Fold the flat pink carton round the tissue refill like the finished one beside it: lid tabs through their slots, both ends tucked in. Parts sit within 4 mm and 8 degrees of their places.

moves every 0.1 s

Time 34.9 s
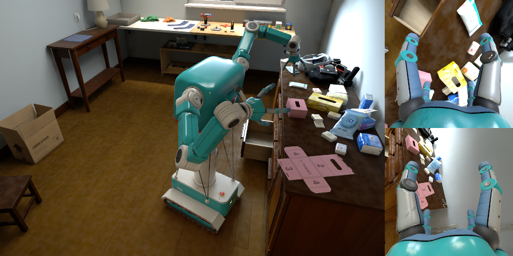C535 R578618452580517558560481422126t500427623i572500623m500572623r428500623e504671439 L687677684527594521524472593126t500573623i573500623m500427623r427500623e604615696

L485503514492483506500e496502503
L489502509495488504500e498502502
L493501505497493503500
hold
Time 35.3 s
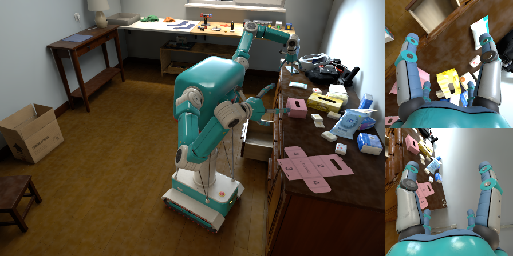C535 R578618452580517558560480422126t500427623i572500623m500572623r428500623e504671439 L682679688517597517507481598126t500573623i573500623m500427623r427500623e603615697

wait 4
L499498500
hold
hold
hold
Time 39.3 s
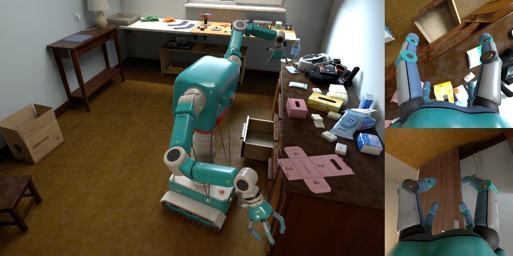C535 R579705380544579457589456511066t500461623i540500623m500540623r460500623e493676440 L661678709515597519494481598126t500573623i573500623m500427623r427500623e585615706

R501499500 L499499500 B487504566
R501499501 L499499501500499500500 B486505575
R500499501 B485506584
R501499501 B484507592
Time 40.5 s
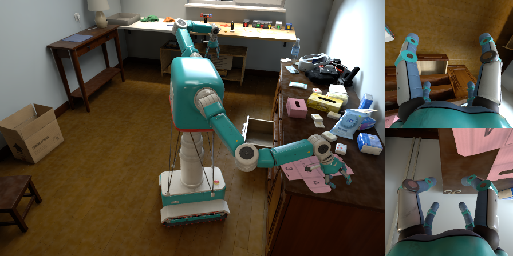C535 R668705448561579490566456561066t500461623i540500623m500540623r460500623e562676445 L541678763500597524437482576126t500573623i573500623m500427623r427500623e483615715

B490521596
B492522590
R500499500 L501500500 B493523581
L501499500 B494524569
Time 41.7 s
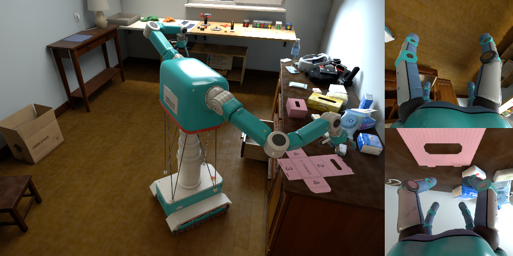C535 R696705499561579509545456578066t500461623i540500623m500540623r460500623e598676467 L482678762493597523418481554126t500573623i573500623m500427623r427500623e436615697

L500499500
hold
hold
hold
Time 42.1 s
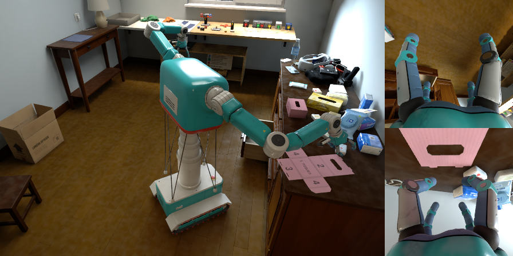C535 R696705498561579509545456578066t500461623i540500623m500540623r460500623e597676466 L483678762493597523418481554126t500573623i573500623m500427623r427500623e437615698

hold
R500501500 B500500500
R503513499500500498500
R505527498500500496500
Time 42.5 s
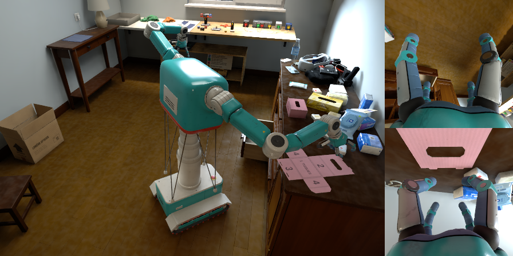C535 R696709497562578509544455578066t500461623i540500623m500540623r460500623e597677466 L483678762493597523418481554126t500573623i573500623m500427623r427500623e437615698

R506534496500500496500
R506533497501500496500
R504525498
R501518499
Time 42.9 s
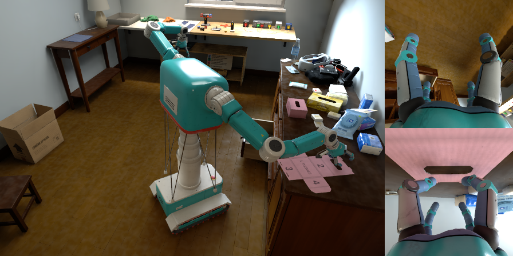C535 R699721496566575510542453577066t500461623i540500623m500540623r460500623e595684468 L483678762493597523418481554126t500573623i573500623m500427623r427500623e437615698

R500513500500500499500
R499512499
R495506493499503500500
R491504486500507501500t500498501
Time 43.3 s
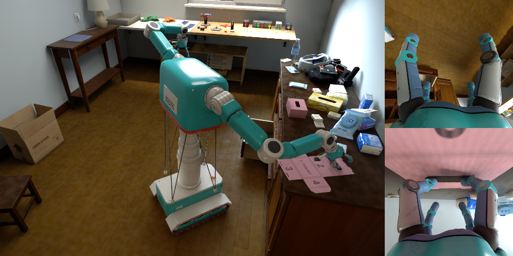C535 R698725495567574508544453576063t500463622i538500623m500540623r460500623e594686468 L483678762493597523418482554126t500573623i573500623m500427623r427500623e437615698

R490503478500511501500
R491503472499514500500t500495502
R491503469499516500500t500494502i503500501
R490503469500516501500t500493502i504500501
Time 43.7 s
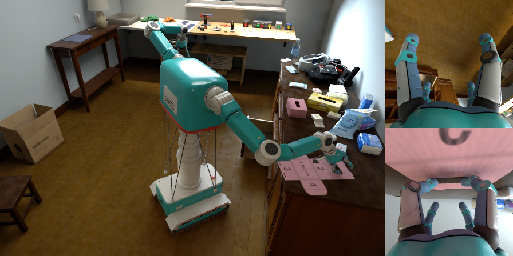C535 R694725482567574493560452564062t500464623i538500623m500540623r460500623e589686464 L483678762493597523418481554126t500573623i573500623m500427623r427500623e437615698

R488503470500516501500t500492501
R485504471499516501500t500492501i504500500
R482504473499515501500t500491500
R480504477500514501500
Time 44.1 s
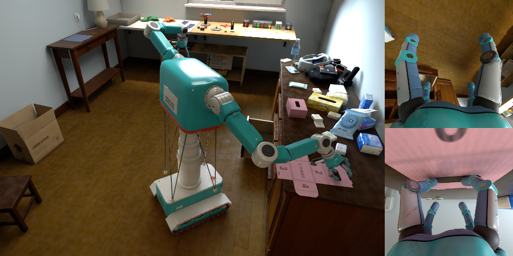C535 R688724473564574480571452552064t500462623i539500623m500540623r460500623e586686461 L483678762493597523418481554126t500573623i573500623m500427623r427500623e437615698

R476504487500510500500t500491501
R474504499t500491501
R477504511500499501500
R483504519500494501500t500491501
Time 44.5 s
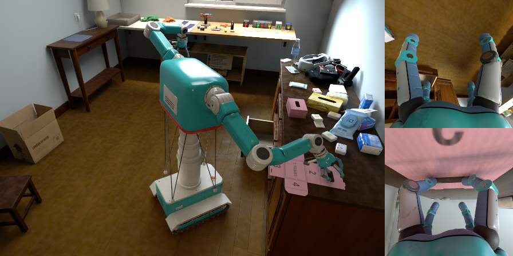C535 R679724474564574478572452550065t500461623i540500623m500540623r460500623e580686457 L483678762493597523418481554126t500573623i573500623m500427623r427500623e437615698

R488504520500492501500t500491501
R491502517501493501500
R494494511501496501500
R496484505i501500501
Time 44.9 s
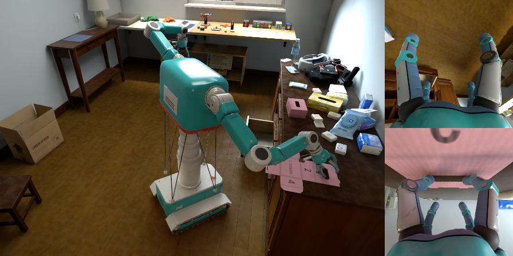C535 R676723480565574483569453556072t500455624i542500623m500540623r460500623e577686456 L483678762493597523418481554126t500573623i573500623m500427623r427500623e437615698

R498476502t500498500i499500500
R498475501t500505500i498500500
R498483500t500506500
Rt500505500
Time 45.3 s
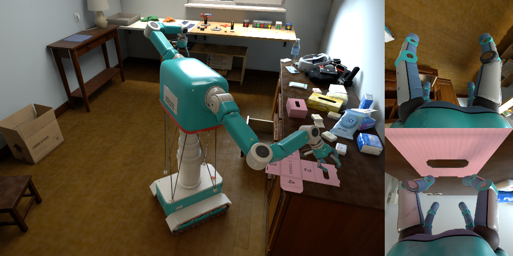C535 R675715480565574483569453556068t500458624i541500623m500540623r460500623e578682454 L483678762493597523418481554126t500573623i573500623m500427623r427500623e437615698

Rt500503499
hold
R500499500
hold
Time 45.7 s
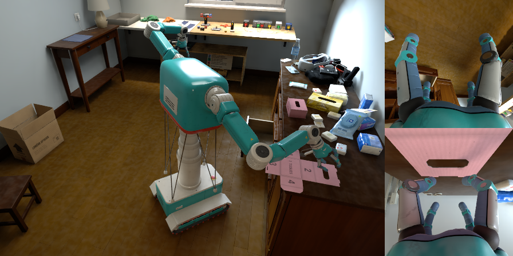C535 R675715480565574483569453556066t500460623i540500623m500540623r460500623e578682454 L483678762493597523418481554126t500573623i573500623m500427623r427500623e437615698

hold
R500498500
hold
hold
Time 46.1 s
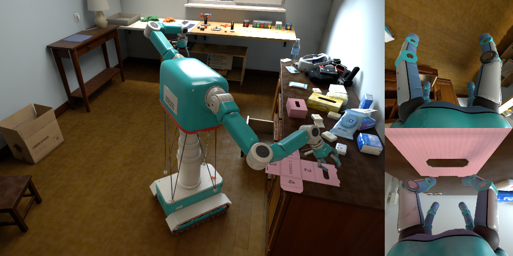C535 R676715480565574483569453556066t500460623i540500623m500540623r460500623e578682454 L483678762493597523418481554126t500573623i573500623m500427623r427500623e437615698

hold
Rt500518500i517500499m500490501r510500501
Rt500515502i517500500m500492502r509500502
Rt500516501i519500499m500491502r509500502
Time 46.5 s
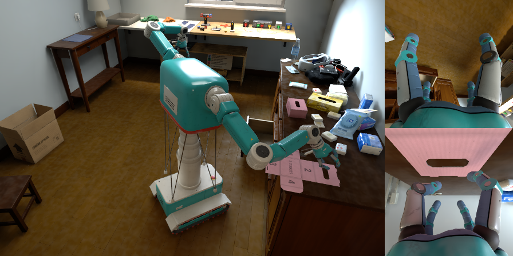C535 R676715480565574483569453556046t500474624i554500623m500533625r467500625e578682454 L483678762493597523418481554126t500573623i573500623m500427623r427500623e437615698

Rt500513499i519500496m500490500r511500500
Ri518500495m500488499r513500499
Rt500505499i518500494m500488498r513500498
Ri516500494m500489499
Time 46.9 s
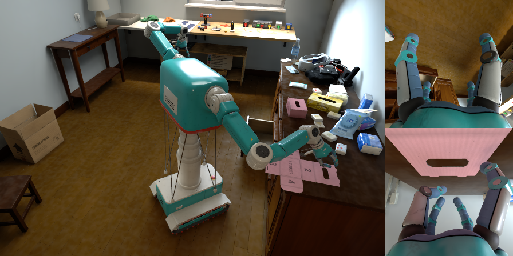C535 R676715480565574483569453556023t500485623i575500618m500521624r481500624e578681454 L483678762493597523418481554126t500573623i573500623m500427623r427500623e437615698

Ri513500495m500493499
Ri510500495
Ri508500496
Ri507500496
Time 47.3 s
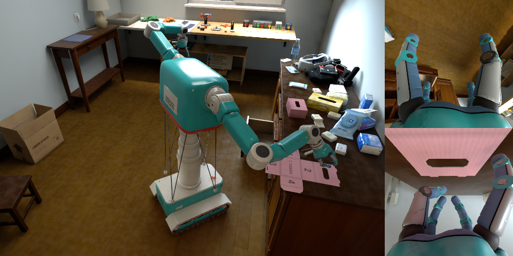C535 R676715480565574483569453556018t500485623i588500613m500516624r483500623e578681454 L483678762493597523418481554126t500573623i573500623m500427623r427500623e437615698

Ri506500497
R499496500i505500497
R495482501i505500497
R490467504500499500500i505500497
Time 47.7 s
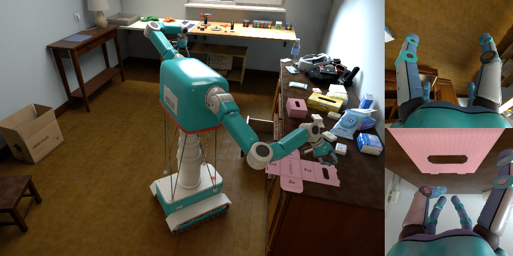C535 R674710481565574483568453556018t500485623i594500609m500516623r483500623e578680454 L483678762493597523418481554126t500573623i573500623m500427623r427500623e437615698

R487465512501497500500i505500496
R485473522501495501500
R482483534502491501500
R479491544503488502500
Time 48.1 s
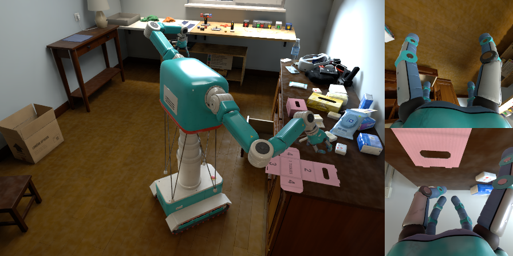C535 R667700492565576492563452561018t500485623i596500608m500516623r483500623e578675452 L483678762493597523418481554126t500573623i573500623m500427623r427500623e437615698

R478495548503486502500
R479496550502486502500
R478496550502486502500
R478496550503486503500
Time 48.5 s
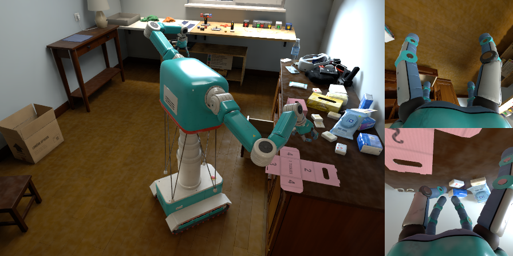C535 R657699514563578507551452572018t500485623i596500608m500516623r483500623e581676454 L483678762493597523418481554126t500573623i573500623m500427623r427500623e437615698

R479496550503486503500
R479496550503486502500
R478496550503486502500
R478495549503486503500
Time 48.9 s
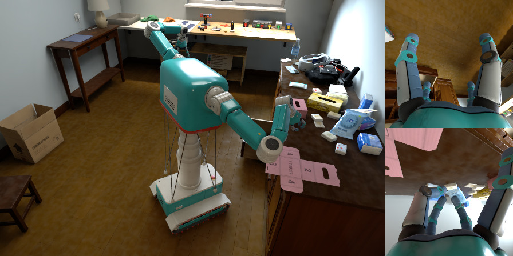C535 R647698536556579523537451579018t500485623i596500608m500516623r483500623e589676459 L483678762493597523418481554126t500573623i573500623m500427623r427500623e437615698

R479495549503486503500e523510523
R479496550503486502500e523513527
R478496550503486502500e523513530
R478496551503486503500
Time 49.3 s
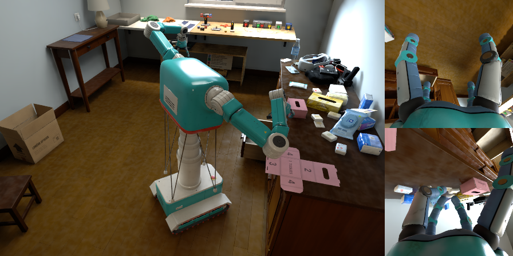C535 R638697558547580537522449583018t500485623i596500608m500516623r483500623e599681471 L483678762493597523418481554126t500573623i573500623m500427623r427500623e437615698

R478496551503486503500
R478496550503486502500
R478496549503486502500
R479496549503486503500
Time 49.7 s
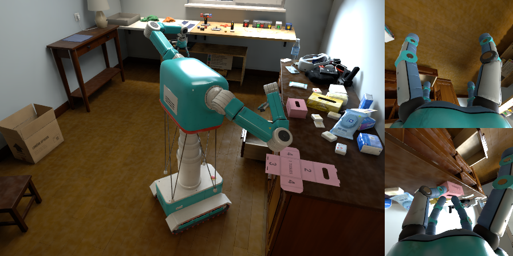C535 R628695580535580549507446584018t500485623i596500608m500516623r483500623e609685487 L483678762493597523418481554126t500573623i573500623m500427623r427500623e437615698

R478496550503486503500
R479496547503487502500
R487497529502492501500
R496498509
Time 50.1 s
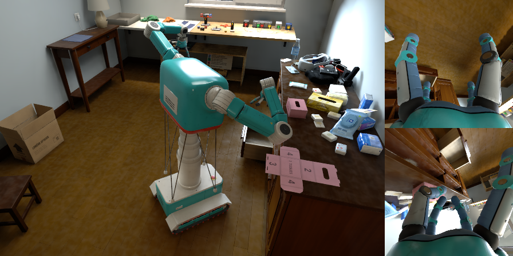C535 R621695596526579556496444582018t500485623i596500608m500516623r483500623e614687503 L483678762493597523418481554126t500573623i573500623m500427623r427500623e437615698

hold
hold
hold
hold
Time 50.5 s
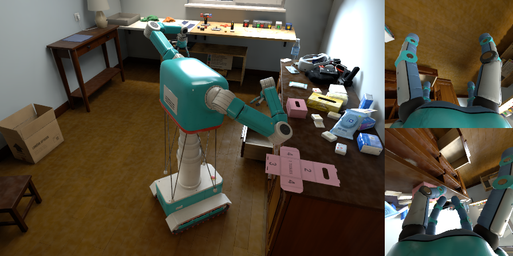C535 R621694596525579556496443582018t500485623i596500608m500516623r483500623e614687503 L483678762493597523418481554126t500573623i573500623m500427623r427500623e437615698

hold
hold
hold
B503500501
